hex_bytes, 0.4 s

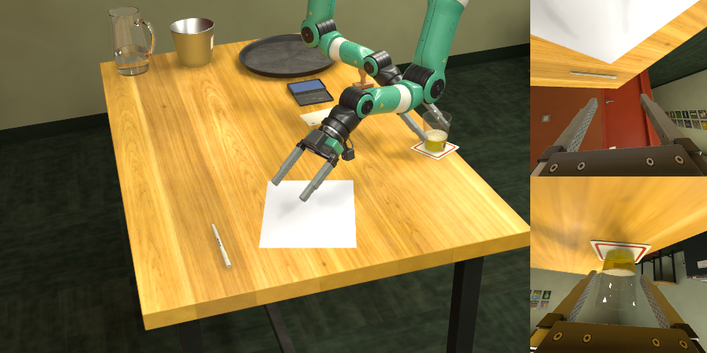R 392 944 1709, 55 55 -64, 76 -1 65, 80. L 5 866 1344, -64 54 -55, 65 0 -76, 80. Base. Camera 994, -3 53 85, 100 6 0

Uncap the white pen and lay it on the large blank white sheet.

8456B74668F48088A3000800800800800800800000800800800
